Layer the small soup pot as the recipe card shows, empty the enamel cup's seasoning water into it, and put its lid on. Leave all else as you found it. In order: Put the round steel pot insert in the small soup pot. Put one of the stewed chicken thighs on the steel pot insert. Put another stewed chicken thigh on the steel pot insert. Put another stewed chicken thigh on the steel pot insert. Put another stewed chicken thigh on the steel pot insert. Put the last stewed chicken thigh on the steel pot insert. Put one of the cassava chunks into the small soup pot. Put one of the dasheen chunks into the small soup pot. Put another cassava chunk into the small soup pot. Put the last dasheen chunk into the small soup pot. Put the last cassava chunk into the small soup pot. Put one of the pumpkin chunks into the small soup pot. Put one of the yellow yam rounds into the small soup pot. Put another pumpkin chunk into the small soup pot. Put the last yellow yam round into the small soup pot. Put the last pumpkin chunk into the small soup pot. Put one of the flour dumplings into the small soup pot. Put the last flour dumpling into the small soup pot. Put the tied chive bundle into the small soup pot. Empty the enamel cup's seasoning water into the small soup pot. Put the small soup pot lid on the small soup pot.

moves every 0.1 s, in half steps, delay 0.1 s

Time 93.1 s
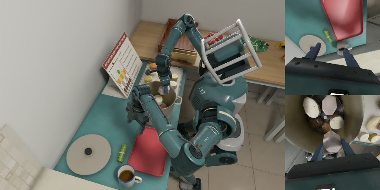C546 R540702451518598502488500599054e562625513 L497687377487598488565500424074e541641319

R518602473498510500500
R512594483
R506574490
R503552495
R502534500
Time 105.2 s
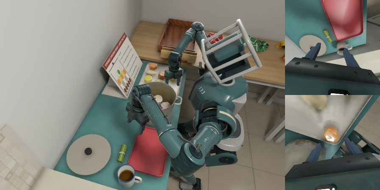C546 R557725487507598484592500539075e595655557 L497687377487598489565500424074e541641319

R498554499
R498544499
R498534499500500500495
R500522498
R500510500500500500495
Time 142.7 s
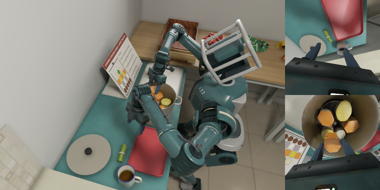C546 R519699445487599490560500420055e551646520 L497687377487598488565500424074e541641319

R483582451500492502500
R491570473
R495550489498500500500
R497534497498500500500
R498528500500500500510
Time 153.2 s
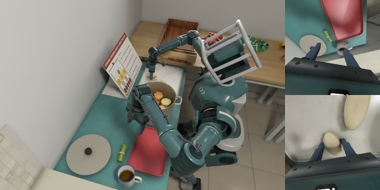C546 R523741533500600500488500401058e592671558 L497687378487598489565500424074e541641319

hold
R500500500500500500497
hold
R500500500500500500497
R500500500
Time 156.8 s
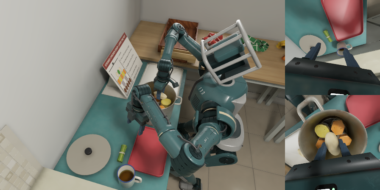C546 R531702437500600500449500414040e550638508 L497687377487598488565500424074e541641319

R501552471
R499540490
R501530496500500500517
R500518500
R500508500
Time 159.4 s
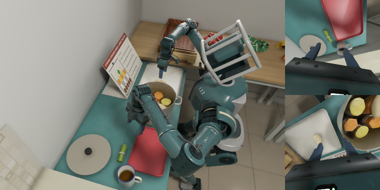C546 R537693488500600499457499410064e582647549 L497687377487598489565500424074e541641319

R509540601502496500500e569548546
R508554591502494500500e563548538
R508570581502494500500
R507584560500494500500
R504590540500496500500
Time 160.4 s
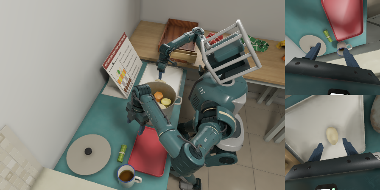C546 R540722513500600500463499407064e600666560 L497687377487598489565500424074e541641319

hold
R500504500
R500522500
R500544500
R500562500
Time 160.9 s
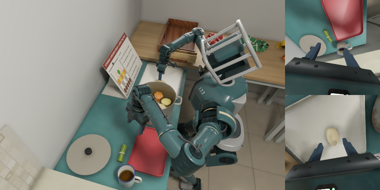C546 R540726514500600500463500407064e599666560 L497687377487598489565500424074e541641319

R500568500e491510498
R500556500e491508498
R498538500500500500497
R500524500500500500500
R500512500500500500497
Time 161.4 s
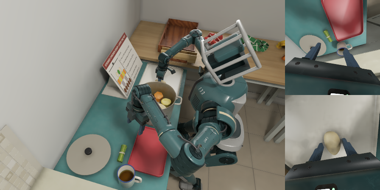C546 R540740514501600500463500407061e597669560 L497687378486598489565500424074e541641319

hold
R500500500500500500497
hold
R500500500500500500497
hold
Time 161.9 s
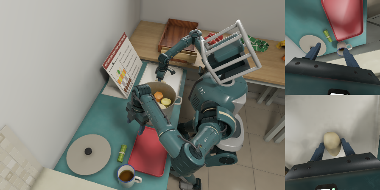C546 R540740514500600500463500407052e597670560 L497687377487598489565500424074e541641319

R500500500500500500497
hold
R500500500500500500497
hold
hold
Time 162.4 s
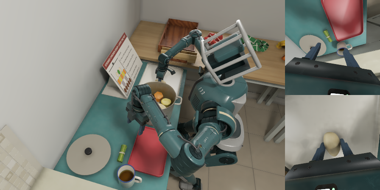C546 R540740514500600500463500407047e597670560 L497687377487598489565500424074e541641319

R500500500500500500497
hold
hold
R500500500500500500497
hold
R500488500
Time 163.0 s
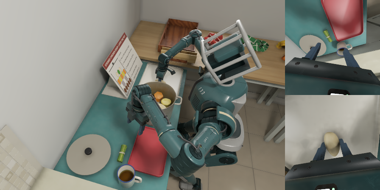C546 R540740514500600500463500407043e597670560 L497687377487598489565500424074e541641319

R500468500
R500440498500500502497
R500412494500502500496
R501398487500504500508
R499396480500504500500
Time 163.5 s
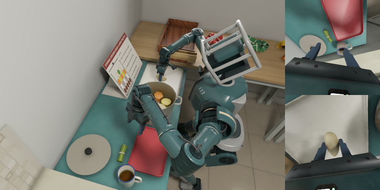C546 R540723512500600500461500408041e599666560 L497687377487598489565500424074e541641319

R500398469502504500508e479458489
R500400459500506498500e473446484
R500410444500506498500e464444478
R503422429500506498500
R503438415500506500500
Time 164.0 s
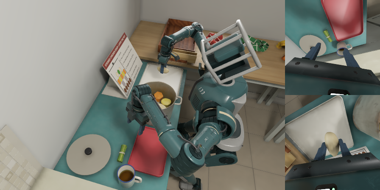C546 R540698500500600500457500410040e590653555 L497687378487598488565500424074e541641319

R503456404500506500500
R503474396498506500500
R504488392498506499500e434454442
R504496392498504500500
R503500390498504500500
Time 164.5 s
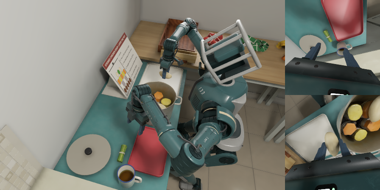C546 R541692476500600500453501412040e577643544 L497687378487598488565500424074e541641319

R504508392498506500500
R503520396498506499500e441474420
R503542415498506499500
R502570444
R501582471498502500500
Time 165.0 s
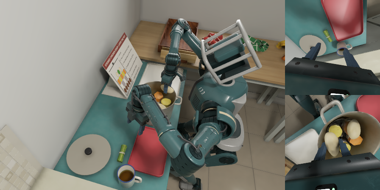C546 R542698450500600500448501415040e560635524 L497687377487598489565500424074e541641319

R499572490
R500552498
R500536500
R500524500500500500517
R500514502e500500498
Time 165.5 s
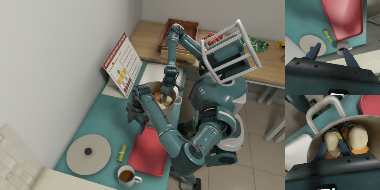C546 R542713448500600500448500415040e554642520 L497687378487598489565500424074e541641319

R500506500
R500502500
hold
hold
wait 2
R500478502
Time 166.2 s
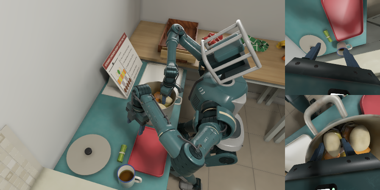C546 R542714448500600500448500415057e553642520 L497687377487598489565500424074e541641319

R499454504
R497428513
R494416526 L498500499500500500496
R493412547e547474540 L482504494500496500500
R492426566 L464508488501490498496
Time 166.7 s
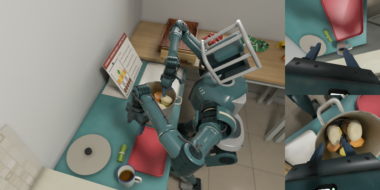C546 R541697454500600500448500415057e561636526 L495687377487598489566500425070e541641319

R488444583 L457516484503480497496
R487464594502500501500 L459524486505472495500
R486480600 L466528488507468494496
R487492602e558528560 L473532490507466496500
R486498607e559530555 L480536493507466496496
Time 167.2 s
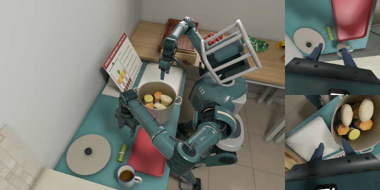C546 R538687475500600500448500415057e573639539 L486692374493599491580500440062e538643321

R486500607e558532549 L482538494507466496500
R486502607e554534542 L484540496507466496496
R485502603 L486544495508466498500e490530494
R487500602 L489550497508466498500
R488500600 L489562497508468498500
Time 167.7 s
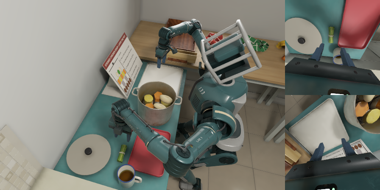C546 R535687503500600499448499415057e588648552 L482703372499600496595500468054e535648320

R490500583 L489576499506478499500
R492500560 L491588498502490501500e488542495
R493500531 L495578497500496500500
L500558498
R500500500 L500530500
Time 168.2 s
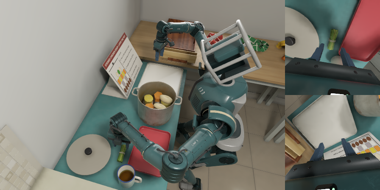C546 R533687519500600499448500415057e595654556 L480724372500600499598500482054e532658319

hold
hold
hold
L500522498
L499546496
L500564494
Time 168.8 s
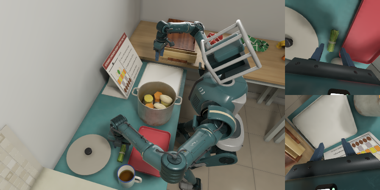C546 R533687519500600500448500415057e595653556 L480726372500600499598500482054e532658319

L501566496502500501500
L501554498e497528497
L501540498500500500497e496526499
L500522498
L500512500
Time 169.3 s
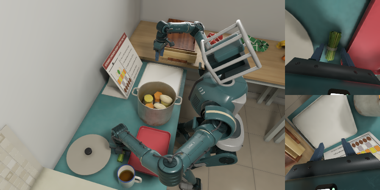C546 R533687519500600500448500415057e595653556 L480742371500600500598500482051e530666319

L500504500500502502497
hold
L500498500500500500497
hold
L498500500500500500497
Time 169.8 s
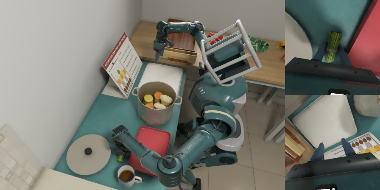C546 R533687519500600500448500415057e595653556 L480743371500600500598500481045e530666319

hold
L500500500500500500497
hold
L500500500500500500497
L500500500
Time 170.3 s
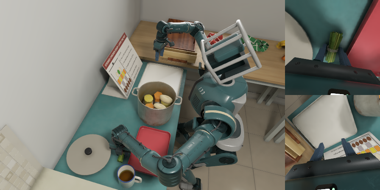C546 R533687519500600500448500415057e595653556 L480743371499600500598500481039e530666319

L500500500500500500497
hold
L500500500500500500497
L500500500500500500497
L500500500500500500497
hold
L500500500500500500497
hold
L500496500
L502476501
L503450503
L504420507
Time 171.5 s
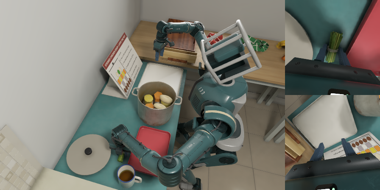C546 R533687519500600500448500415057e595653556 L480739371499600500598501481036e531665318

L505400513e508466500
L507394521500508498500e505460505
L511400528500520498500
L514416532500530500500
L517430533500536500500
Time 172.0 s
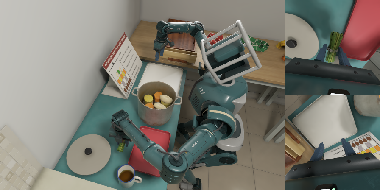C546 R533687519500600500448500415057e595653556 L482717375500600500597500475036e532658319

L518442537500538498500
L519446543500540498500
L520452547500540500500
L523458552500540500500e488472528
L524466556500538500500e487472530
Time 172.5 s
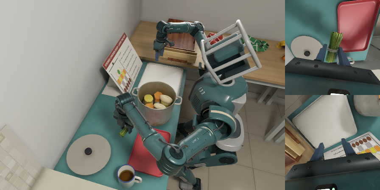C546 R533687519500600500448500415057e595653556 L487700385500600500582500443036e530652324

L527470559500538500500e484476533
L528478561500538500500e482480535
L528484563500540498500
L529488565501540498500
L531492564502538500500
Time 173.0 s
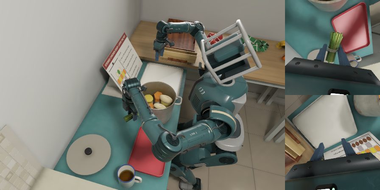C546 R533687519500600500448500415057e595653556 L495693403500600499554500416036e524645335

L531496564500538500500
L529498565500538500500
L529500565500540500500e484488550
L529500565502540500500e486486551
L531500564500540500500
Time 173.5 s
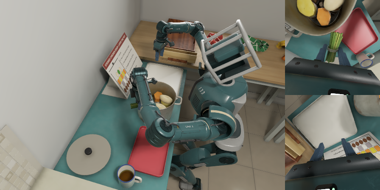C546 R533687519500600500448500415057e595653556 L502692418500600500524500403036e520643345

L531500564500538500500
L529500565500538500500
L529500565502538500500
L531502564502540500500
L530506563500540500500
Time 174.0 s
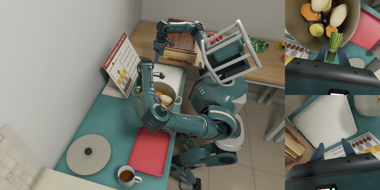C546 R533687519500600500448500415057e595653556 L510692435500600500489500401036e517641360

L528516561500540500500e494502559
L524532554500538500500
L518556539500536500500
L513576526500532500500
L507576513500520500500
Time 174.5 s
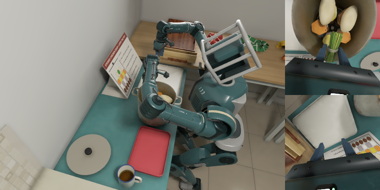C546 R533687519500600500448500415057e595653556 L517701450500600499452499412036e513646376

L501560504
L500544500
L500534498502500500509e496512501
L500518500e500502498
L500510500
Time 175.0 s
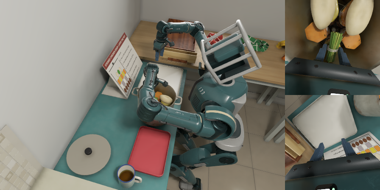C546 R533687519500600500448500415057e595653556 L517714451500600500447500415041e511651377

hold
hold
hold
L500476500
L500450498500498500540
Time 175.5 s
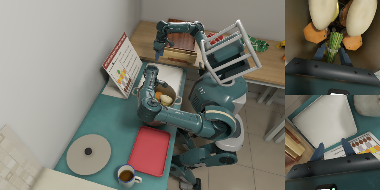C546 R533687519500600500448500415057e595653556 L517715451500600500447500415045e511651377

L498424490500496502540
L495412479500492502540
L485420450503484505539e519458444
L480442422504476509500
L475464401505470513500
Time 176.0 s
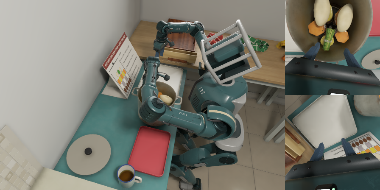C546 R533687519500600500448500415057e595654556 L515695442495600502457500410087e516642365

L476480395505468513500
L473492393503468512500
L475498391501468512500e536508398
L473500393501468514500e542512403
L475500393501468514500e546520406
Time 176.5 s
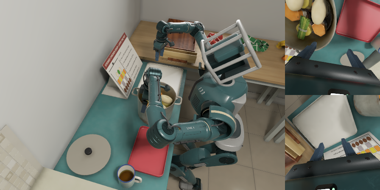C546 R533687519500600500448500415057e595653556 L509692416484599503482500402099e522643342

L475500393501470512500e548528414
L475498391499470513500e552532419
L473500391498470515500e554534427
L473502391498468515500
L475506393497468513500
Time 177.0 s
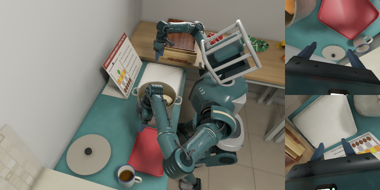C546 R533687519500600500448500415057e595653556 L501692388471596497510500401099e535650319

L475508391495468514500
L475512391495470514500
L477518390495470512500
L477528392493468512500
L477536399493468512500
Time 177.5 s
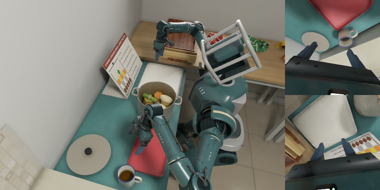C546 R533687519500600500448500415057e595653556 L495695359463591485538500407099e550664305

L479552410493470512500
L483566424493474512500
L490566451494482508500
L496556476497490505500
L498532492
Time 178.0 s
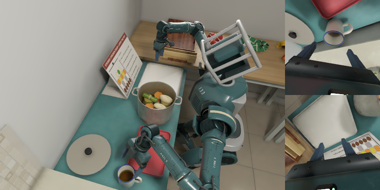C546 R533687519500600500448500415057e595653556 L491711339459587471558500419099e562675299

L500512498
hold
hold
L498518499
L495540497
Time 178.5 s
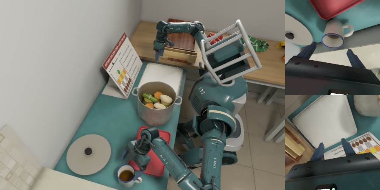C546 R533687519500600500448500415057e595653556 L490714339459587471558500419099e563675299

L492564494
L492574492
L489568490
L487554491
L487538491
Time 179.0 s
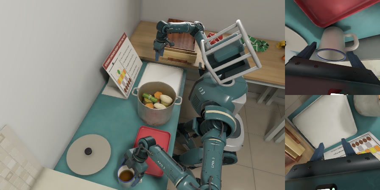C546 R533687519500600500448500415057e595653556 L488729337459587471558500419099e563676299

L490530492500500500468
L495518495
L498510499
hold
hold
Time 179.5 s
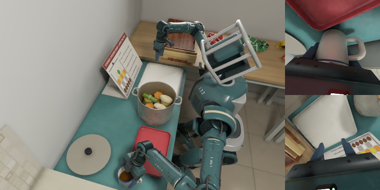C546 R533687519500600500448500415057e595653556 L486735336459586471558500419081e561676299

hold
hold
hold
L500484500
L500462500500502500500
